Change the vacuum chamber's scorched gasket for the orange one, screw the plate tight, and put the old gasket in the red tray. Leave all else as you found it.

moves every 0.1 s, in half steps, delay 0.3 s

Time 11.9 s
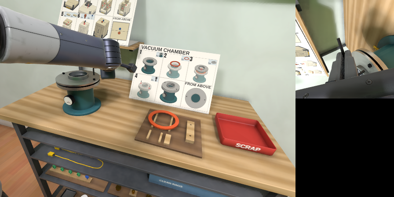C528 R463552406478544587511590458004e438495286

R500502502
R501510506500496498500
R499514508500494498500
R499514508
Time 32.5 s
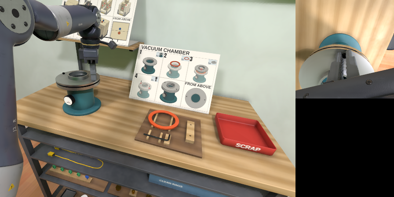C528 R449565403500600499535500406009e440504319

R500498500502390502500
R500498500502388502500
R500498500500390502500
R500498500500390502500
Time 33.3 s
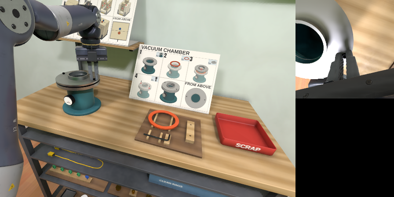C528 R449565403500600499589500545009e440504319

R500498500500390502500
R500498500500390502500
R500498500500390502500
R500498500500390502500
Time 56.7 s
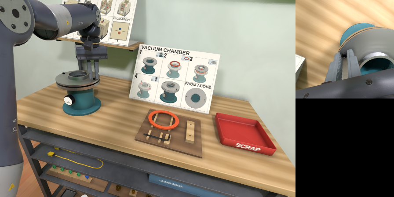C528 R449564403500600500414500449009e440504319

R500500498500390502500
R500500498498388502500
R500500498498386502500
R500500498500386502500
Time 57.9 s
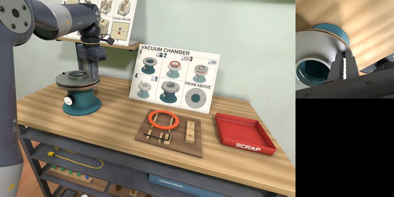C528 R449564403500600500590500457007e440504319

R500500498498386500500
R500500498498386502500
R498498498500386502500
R498498498500388502500
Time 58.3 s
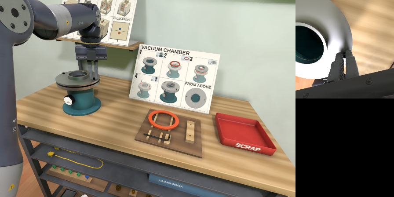C528 R449564403500600500591500541007e440504319

R498498498500388502500
R498498498500388502500
R498498498498388502500
R498498498498386502500
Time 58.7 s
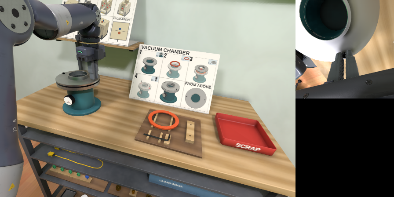C528 R449564403500600500528500596007e440504319

R500498498500386502500
R500498498500394502500
R500496498500436502500
R500494498
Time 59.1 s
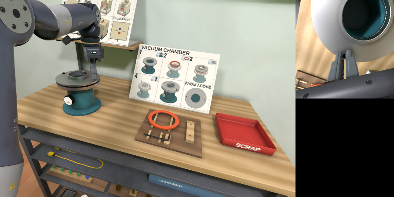C528 R449564403500600499446501584007e440504319

R500494498
R500496498500500500500
hold
hold
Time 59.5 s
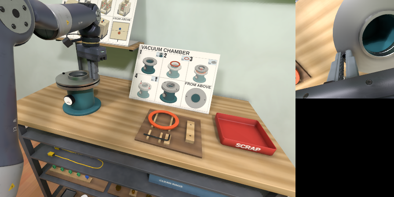C528 R449563403500600500412500547007e440504319

R500486500
R502472498
R508470497500506500500
R517474495500514500500
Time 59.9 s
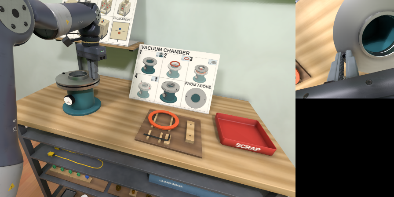C528 R449563403500600499412500547007e440504319

R539482490500534500500
R562488484500556500500
R584498479500572500500
R593506475500582498500
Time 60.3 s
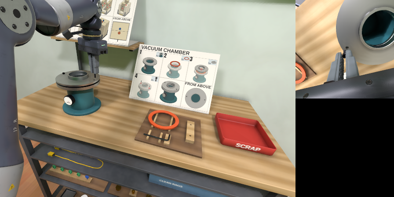C528 R452557403500600500416500554007e440504319

R599514474500588498500
R601522474500592498500
R601526474500594498500
R601526474500592498500
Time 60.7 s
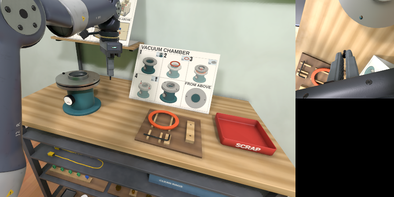C528 R470557398499600500459500591007e445503317

R601526476500592498500
R601528476500592498500
R599528474500592498500
R601526474500592498500
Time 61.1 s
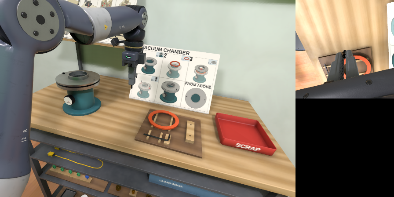C528 R493563392499600500529500596007e453505317

R601526476500592498500
R601526476500594498500
R599526474500592498500
R601526474500592498500
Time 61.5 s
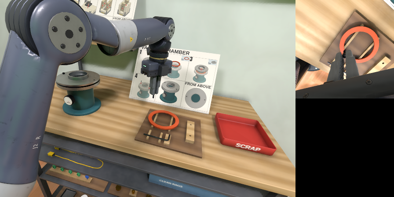C528 R516569387499600500584501554007e463509319

R601528474500594498500
R598530477500592498500
R578534480500584498500
R554540485500574498500
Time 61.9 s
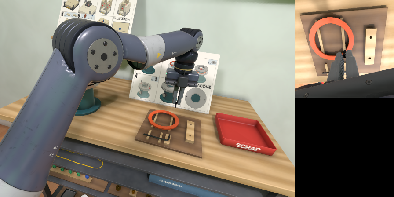C528 R538575381499600500599501485007e476516322

R529540491500558498500
R510534498500538498500
R500518498500520500500
R500504498500506500500
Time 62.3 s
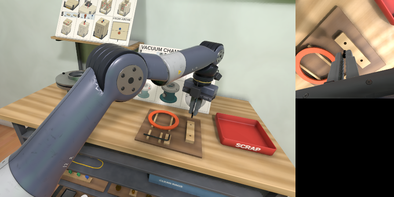C528 R554584378499600500572500431007e488526324

hold
hold
hold
hold
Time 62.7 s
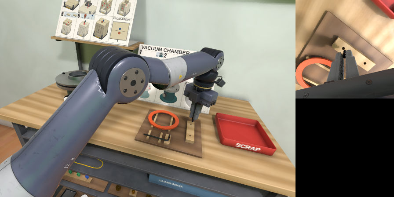C528 R555588377500600500563500422007e489527324

R496498499
hold
hold
R498498500
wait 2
R500510500502500500500
R498520502
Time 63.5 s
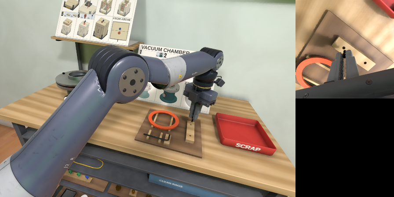C528 R554587378500600500563500422007e489527324

R498520502502500498500
R498514500
R500510500
R500512498
R500514498
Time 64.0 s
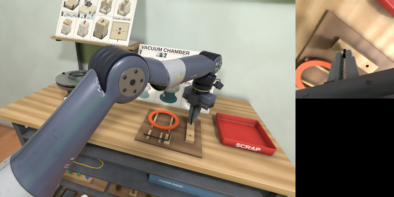C528 R554591378500600500563500422007e489527324

R498512498
R498506498
hold
R500500500
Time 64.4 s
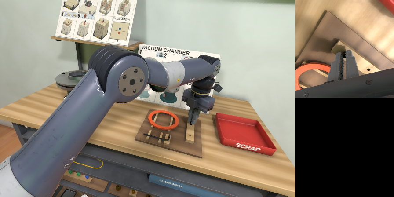C528 R554594378501600501563500422007e489527324

hold
R498500500500500500514
R498498498500500500508
hold
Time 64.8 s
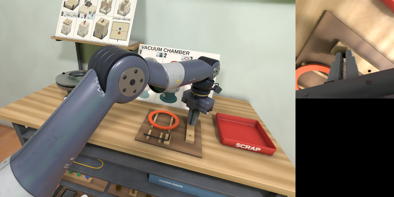C528 R554595378501600501563500422007e489527324

R500496498
R500494500
R498480500
R494462499
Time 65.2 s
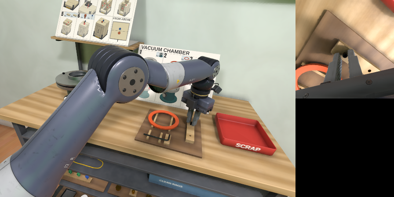C528 R554595378500600500563500422015e489527324

R480448501500506500500
R460444502500514500500
R426450506500522500500
R396458510500532500500
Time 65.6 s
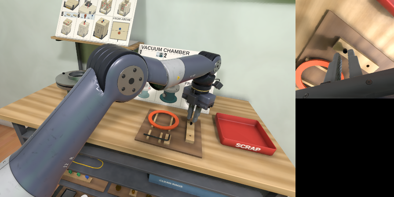C528 R553589378500600501562500422015e488526324

R384464512500536500500
R384464510500536500500
R384464510500536500500
R384464512500536500500
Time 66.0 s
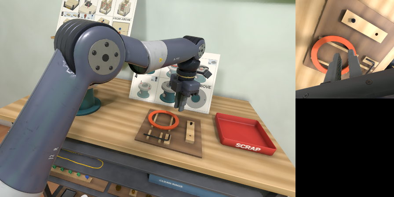C528 R535579380501600501546500411015e477516321

R383464512500536500500
R384466510500536502500
R384466510500536502500
R384466512500536500500
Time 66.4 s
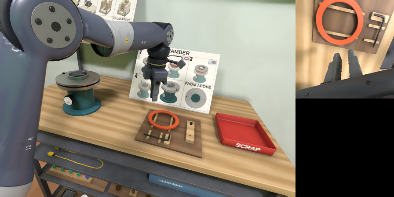C528 R509571383501600500519500402015e461506315

R384466512500536500500
R384464512500536502500
R384466512500538502500
R384470512500538502500
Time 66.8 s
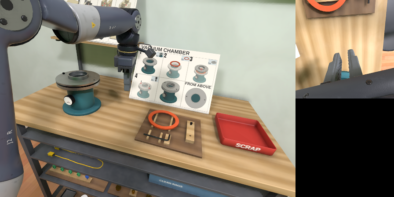C528 R483564386501600500492500400015e449501309

R386476512500536500500
R392482511500534500500
R392490511500532502500
R394494511500532502500
